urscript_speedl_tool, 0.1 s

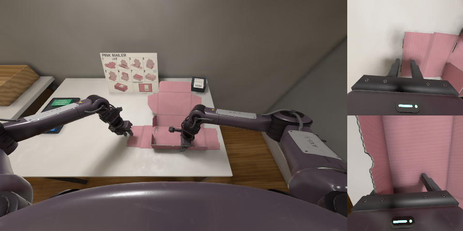R 53 675 279, -15 99 3, 4 -3 100, 90. L -281 656 326, 14 99 0, 99 -14 -2, 30. Base. Head 0 54. Camera 689, 0 81 58, 100 0 0

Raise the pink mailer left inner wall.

speedl(in_tool([0.000, 0.000, 0.000, 0.00, 0.00, 0.00]), a=5) # right
rq_move(46) # right
speedl(in_tool([0.000, 0.000, 0.000, 0.00, 0.00, 0.00]), a=5) # left
rq_move(185) # left
set_base([0.000, 0.000, 0.00])
set_head([0.00, 0.00])
